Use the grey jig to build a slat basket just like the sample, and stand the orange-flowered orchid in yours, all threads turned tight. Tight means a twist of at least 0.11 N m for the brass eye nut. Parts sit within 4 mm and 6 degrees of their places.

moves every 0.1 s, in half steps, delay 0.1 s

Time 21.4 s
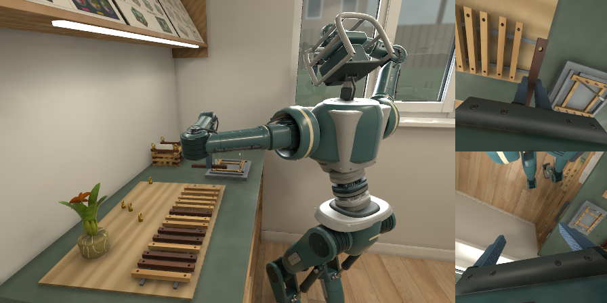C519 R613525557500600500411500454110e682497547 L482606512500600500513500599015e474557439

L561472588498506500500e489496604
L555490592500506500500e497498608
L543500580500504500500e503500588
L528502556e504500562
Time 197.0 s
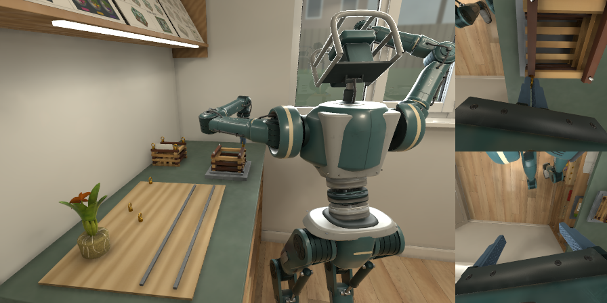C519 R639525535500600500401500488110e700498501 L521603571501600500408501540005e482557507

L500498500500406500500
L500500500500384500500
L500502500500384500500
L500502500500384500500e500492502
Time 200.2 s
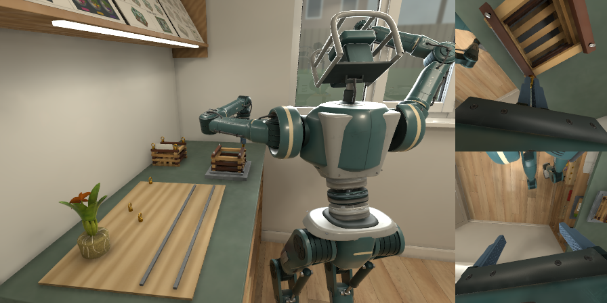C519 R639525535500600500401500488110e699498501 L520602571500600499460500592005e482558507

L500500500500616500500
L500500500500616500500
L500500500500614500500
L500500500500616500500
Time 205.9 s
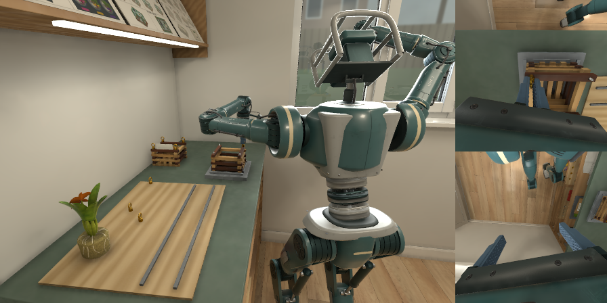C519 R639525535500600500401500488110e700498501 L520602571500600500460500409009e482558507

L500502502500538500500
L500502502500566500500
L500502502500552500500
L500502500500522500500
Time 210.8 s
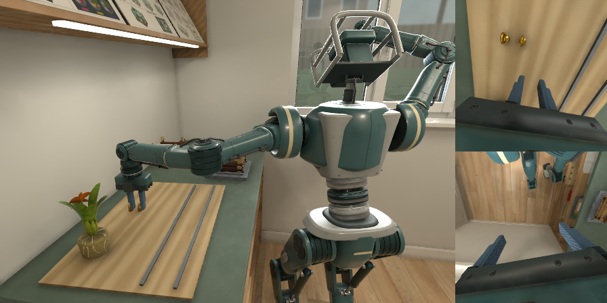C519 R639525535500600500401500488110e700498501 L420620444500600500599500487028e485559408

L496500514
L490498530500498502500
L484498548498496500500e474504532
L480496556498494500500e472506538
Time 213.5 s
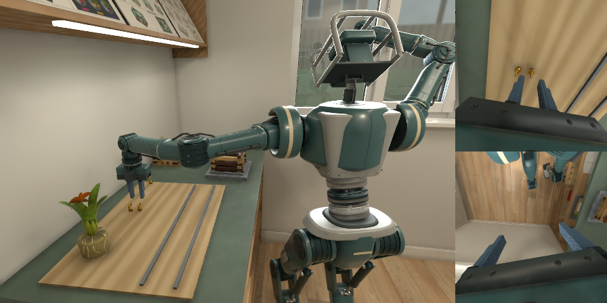C519 R639525535500600500401500488110e700498501 L413619462499600500600501493028e476559421

L502526500
L502540502502498500500
L500546502
L500540500e498514504
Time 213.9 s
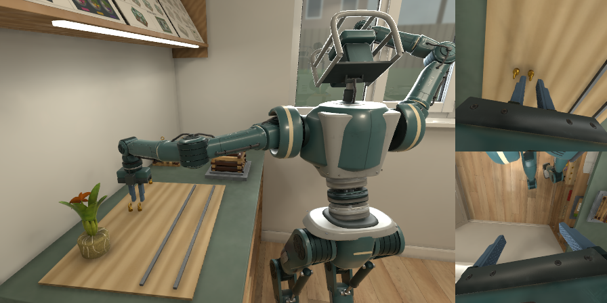C519 R639525535500600500401500488110e700498501 L413626462500600500600500495022e476560422

L500530500500500500478
L500516500
hold
hold
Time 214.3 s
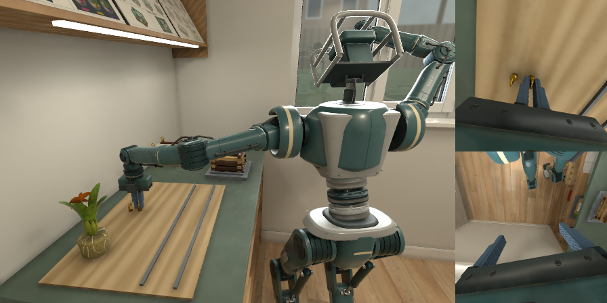C519 R639525535500600500401500488110e700498501 L413631462500600500600500495005e475561423

L500498500
L502480500
L502456504500498500500
L512432516500488500500
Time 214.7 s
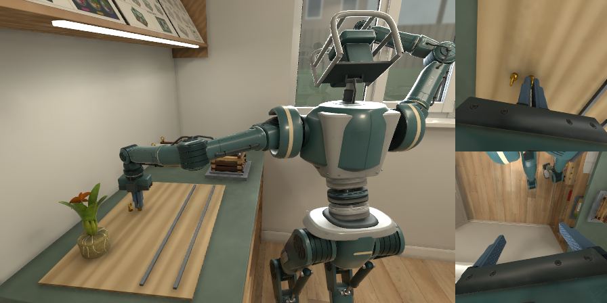C519 R639525535500600500401500488110e700498501 L413628462500600500600500495005e476560422

L524418534498476500500e502490496
L540432560498460500500
L553454582500448500500
L559470592500442498500
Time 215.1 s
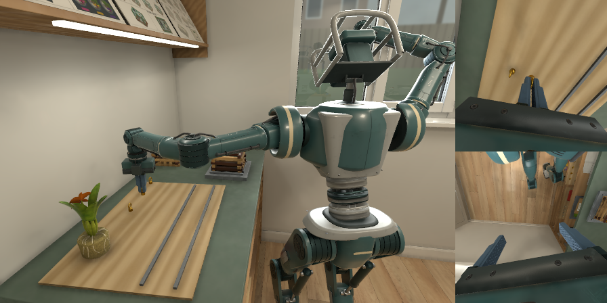C519 R639525535500600500401500488110e700497501 L419614472499600500599501517005e476558422

L561474594500438498500
L561474594500438500500e482502538
L563474594500438500500
L561474594502438500500
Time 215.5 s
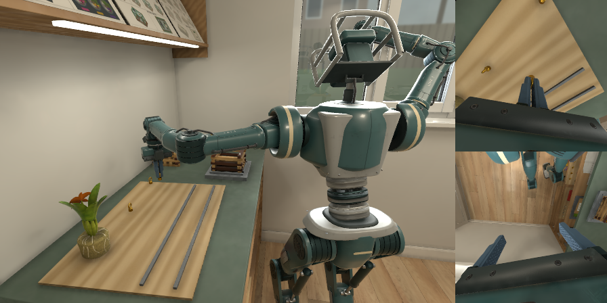C519 R639525535500600500401500488110e700498501 L432608491500600499582501557005e472558429

L561474592502438500500
L561474592500438500500
L561474594500438500500
L561476594500438500500
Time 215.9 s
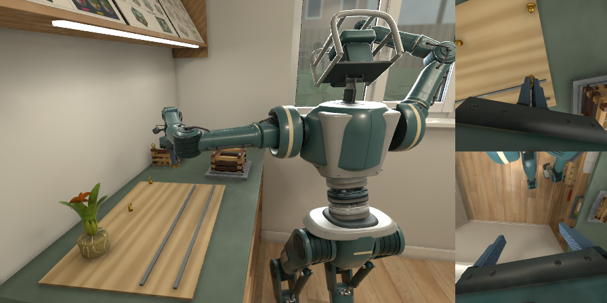C519 R639525535500600500401500488110e700498501 L445603511500600500550500587005e468556442

L561474594502438500500
L561474592502438500500
L561476592500438498500
L563480594500436498500
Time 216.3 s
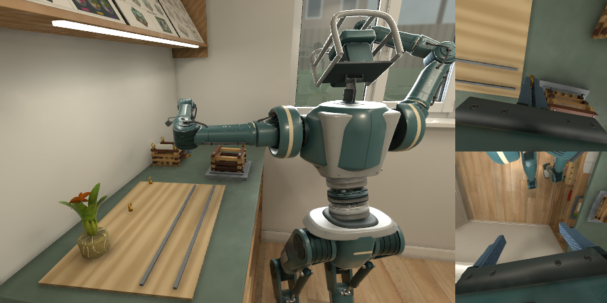C519 R639525535500600500401500488110e700497501 L458597530500600500508500600005e466555459

L563484596500436500500
L561490596502438502500e515488592
L561496596502438500500e521482594
L563500596502436500500e527488594
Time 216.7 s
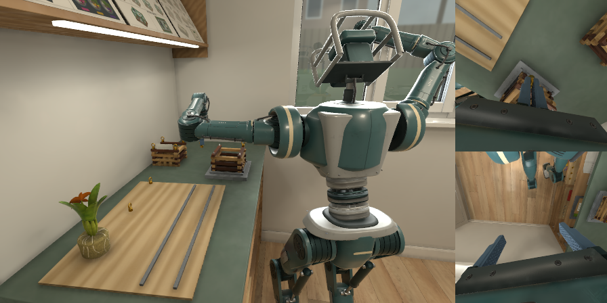C519 R639525535500600500401500488110e700498501 L471595551500600500464500593005e469553479

L563504594500436500500e535492596
L563504594500438500500
L559504590502440500500
L548502574502452500500
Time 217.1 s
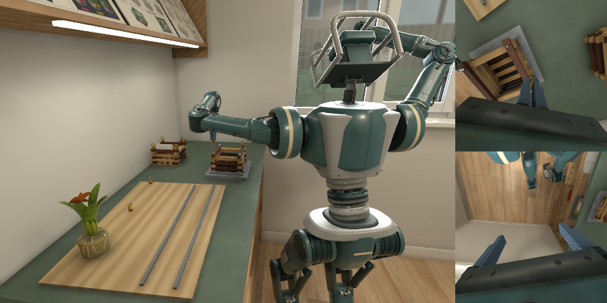C519 R639525535500600500401500488110e699498501 L484595570500600499426501567005e477551499

L532502552502466500500
L516502526502482500500
L506502508
L500500500500498500500
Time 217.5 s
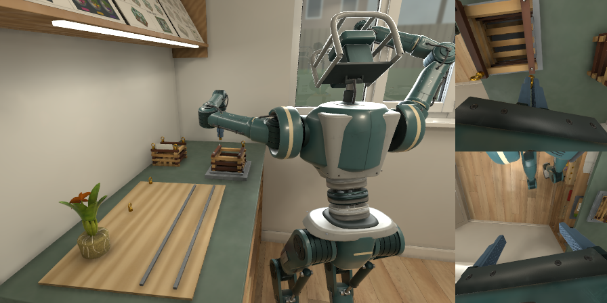C519 R639525535500600500401500488110e699498501 L490596580500600500413500550005e481551506

hold
hold
L496508490500494500500
L492516484500488500500
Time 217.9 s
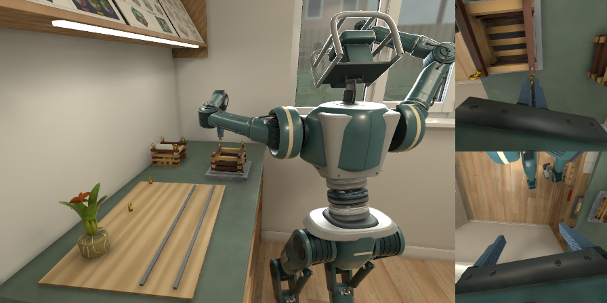C519 R639525535500600500401500488110e699498501 L490596580500600500413500549005e481551505

L490520484500484500500
L494516490500484500500
L498512496500490500500
L500510498500496500500
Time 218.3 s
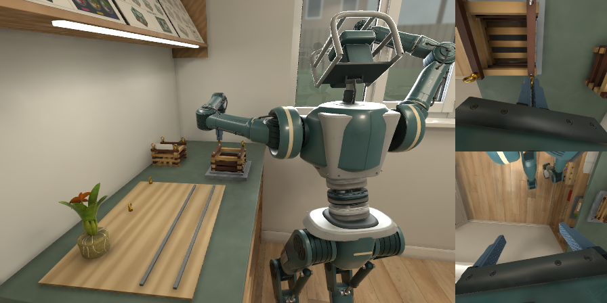C519 R639525535500600500401500488110e699498501 L489600577500600500408500540005e479553503

L500512500
L500512500
L500510500
L500508500500508500500
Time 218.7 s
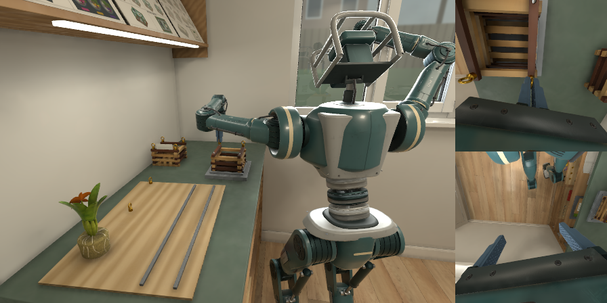C519 R639525535500600500401500488110e699498501 L489602577500600500408500539005e479554502

L500504500500546500500
L498500500500588500500
L498500500500610500500
L498500500500616500500
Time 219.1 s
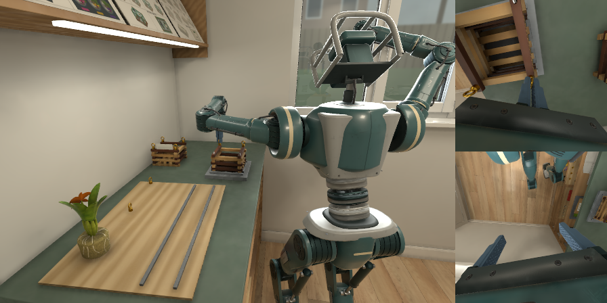C519 R639525535500600500401500488110e699498501 L489603577500600500432500573005e479554502

L500500500500616500500
L500500500500616502500
L500500502500616502500
L498500502500616500500
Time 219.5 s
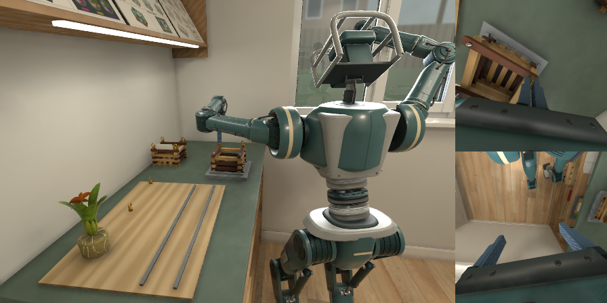C519 R639525535500600500401500488110e699498501 L489603577500600500509500600005e479555502

L498500502500616502500e500492500
L498500500500616502500
L500500502500616502500
L500500502500616502500
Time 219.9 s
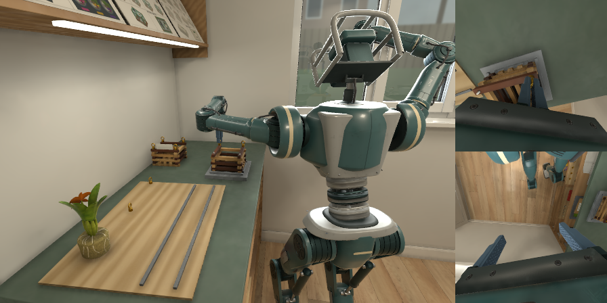C519 R639525535500600500401500488110e700497501 L488603577500600500580500560005e479554502

L500500502500616500500
L500500502500616500500
L500500502500616500500
L500500502498616500500
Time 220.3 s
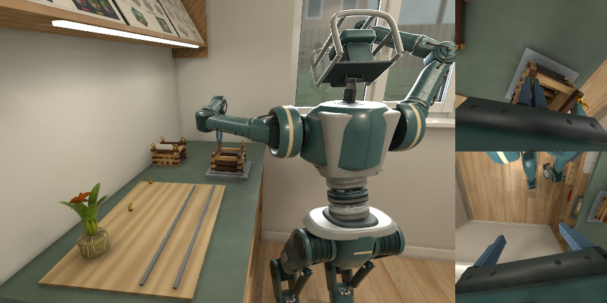C519 R639525535500600500401500488110e700497501 L488603577500600500598500481005e479554502

L502500502498616502500
L502500502500616502500
L502500502500618500500
L502500502498618500500
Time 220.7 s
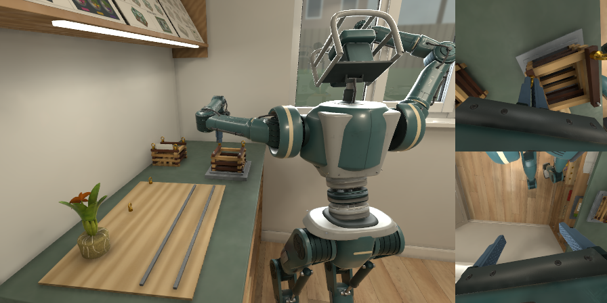C519 R639525535500600500401500488110e700497501 L488603577500600500552500415005e479555502

L502500502498616502500e502492500
L504500500500616502500
L504500500500616500500
L502500500498616500500
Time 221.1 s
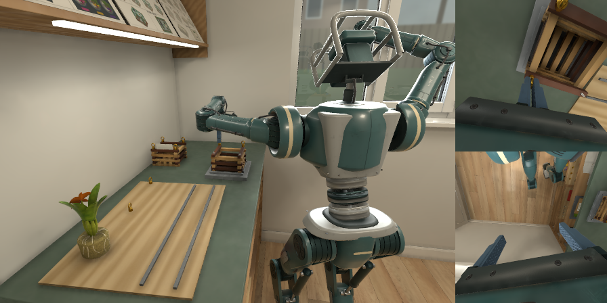C519 R639525535500600500401500488110e700498501 L488603577500600500471500404005e479554502

L500500500498616500500
L500500500498616500500
L500500500500616500500
L500500500498610500500
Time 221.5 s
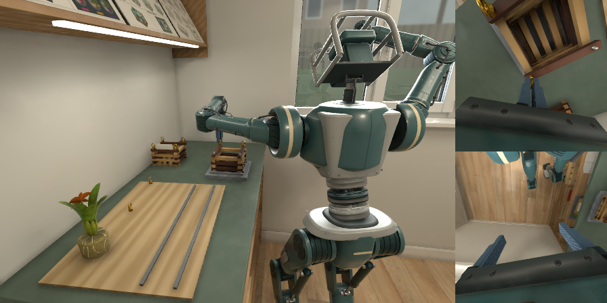C519 R639525535500600500401500488110e700498501 L489603577500600500410500457005e479554502

L500500498498570500500
L500498498498528500500
hold
L500498500
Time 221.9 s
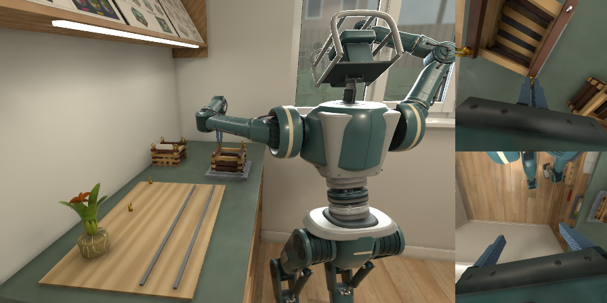C519 R639525535500600500401500488110e700498501 L489603577500600500400500498005e479555503

L500500500500492500522
L500500500500452500500
L500500500500410500500
L500500500500390500500e500496498
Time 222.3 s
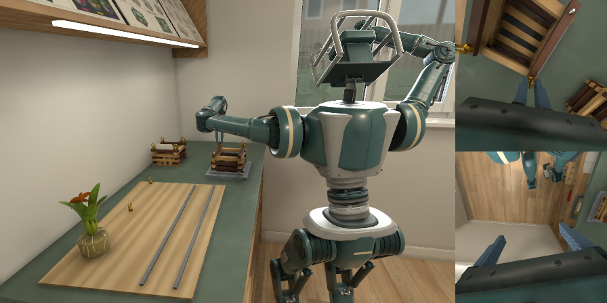C519 R639525535500600500401500488110e700498501 L489603577500600500403500476023e479555503

L500500500500386500500
L500500500500384500500
L500502500500384500500
L500502500500384500500
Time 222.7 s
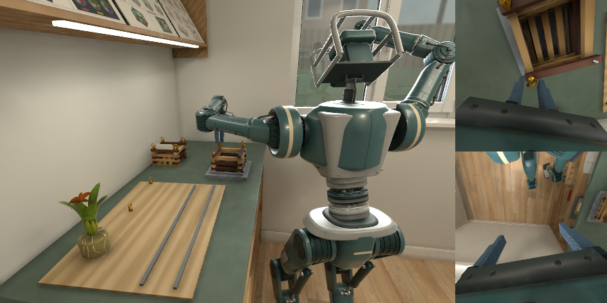C519 R639525535500600500401500488110e700498501 L489603577500600500452500412027e479554503

L500500500502384500500
L500500500502384500500e498496496
L500500500502384500500
L500500500500384500500
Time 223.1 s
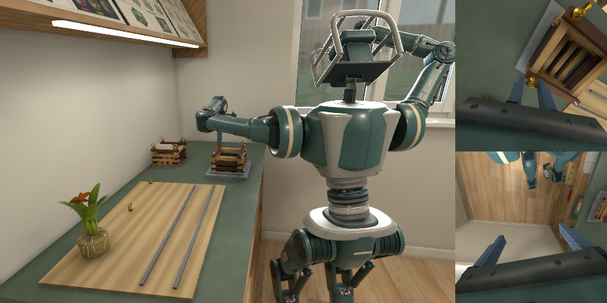C519 R639525535500600500401500488110e700497501 L489603577500600500533500406027e479554502

L500500500500384500500
L500500500500384500500
L500500500502384500500
L500500500502384500500
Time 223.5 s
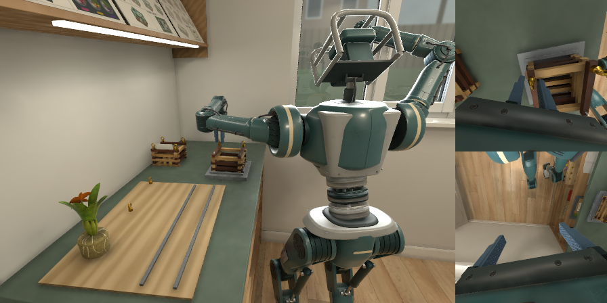C519 R639525535500600500401500488110e700497501 L489603577500600500592500461027e479555503

L500500500502384500500e500494498
L500500500500384500500
L500500500500384500500
L500500500500384500500
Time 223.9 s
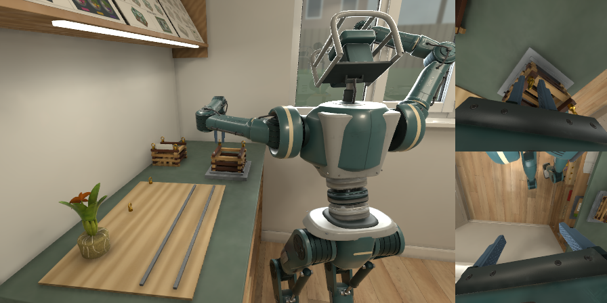C519 R639525535500600500401500488110e699498501 L489603577500600500590500543027e479554503

L500500500502384500500
L500500500502384500500
L500500500500384500500
L500500500500384498500
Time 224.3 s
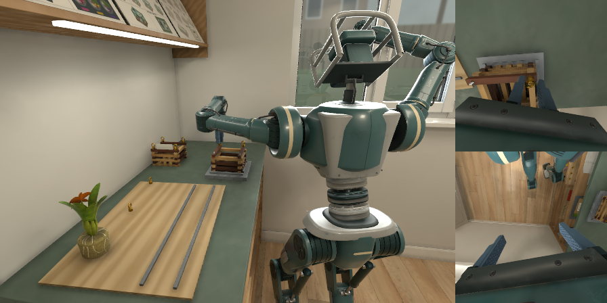C519 R639525535500600500401500488110e699498501 L489603577500600500529500596027e479555503

L500500500502384500500e498494496
L500500500502384500500
L500500500500384500500
L500502500500384498500
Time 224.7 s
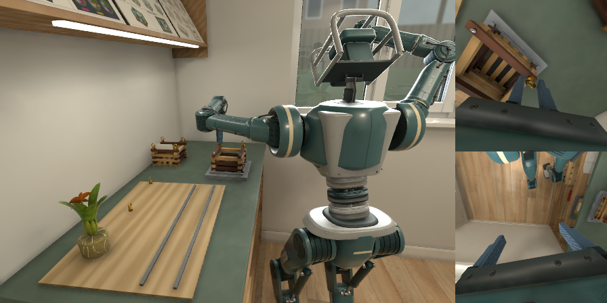C519 R639525535500600500401500488110e700497501 L489603577500600500448499585027e479554503

L500500500500392500480
L500500498500432500500
L500500500500482500500
L500500500500544500500
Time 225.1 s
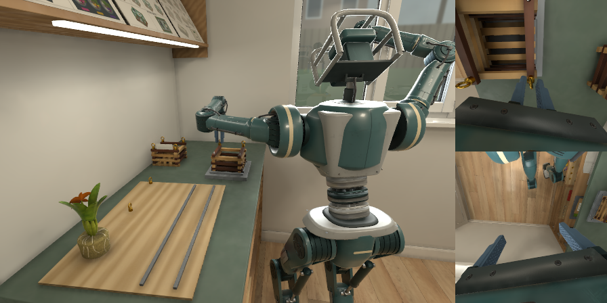C519 R639525535500600500401500488110e700497501 L489603577500600500408500540012e479555503

L500500500500590500500
L500502500500612500500
L500500500498616500500
L500500500498616500500
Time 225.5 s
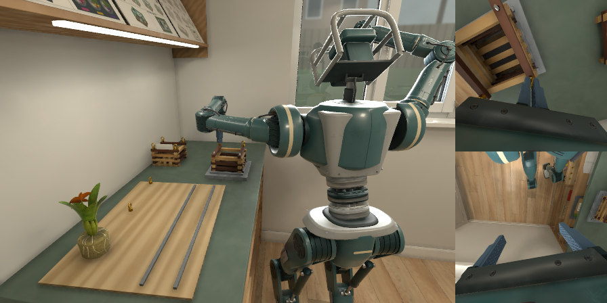C519 R639525535500600500401500488110e700497501 L489603577500600500449500586005e479555503

L500500500500616500500
L500500500500616500500e500492496
L500500500500616500500
L500500500500616500500
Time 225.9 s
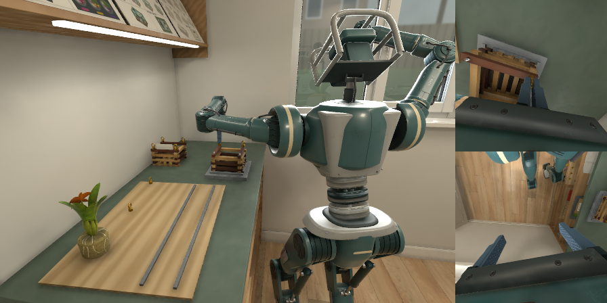C519 R639525535500600500401500488110e700498501 L489603577500600500530500595005e479554503

L500500500500616500500
L500500500500618500500
L500500500500616500500
L500500500500616500500
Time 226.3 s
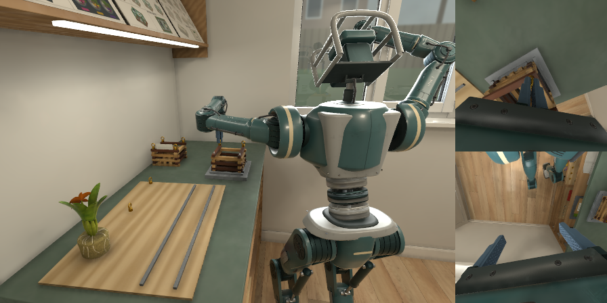C519 R639525535500600500401500488110e700498501 L489603577500600500591500541005e479554502

L500500500500616500500
L500500502500616500500
L500500502500616502500
L500500500500616502500
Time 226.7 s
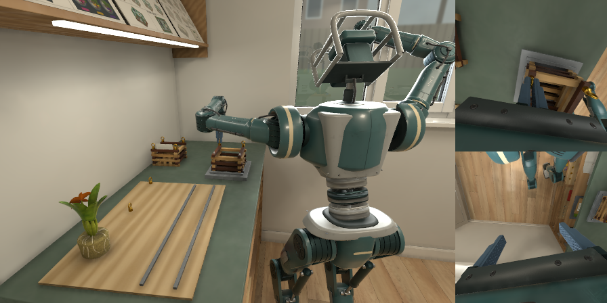C519 R639525535500600500401500488110e700498501 L489603577500600500592500460005e479555503

L500500500500616500500e500496502
L500500500498616500500
L500500500498616500500
L500500500500616500500
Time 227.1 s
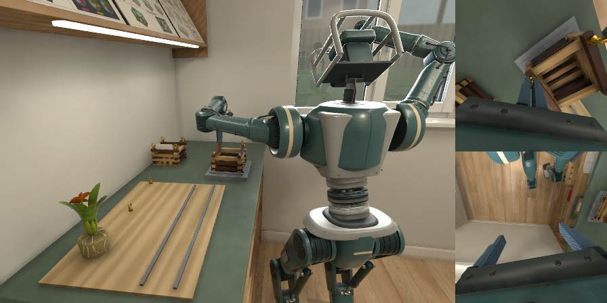C519 R639525535500600500401500488110e700498501 L488603577500600500532500405005e479554503

L500500500500616500500
L500500500500616500500
L500500500498616500500
L500500500498616500500e502494502
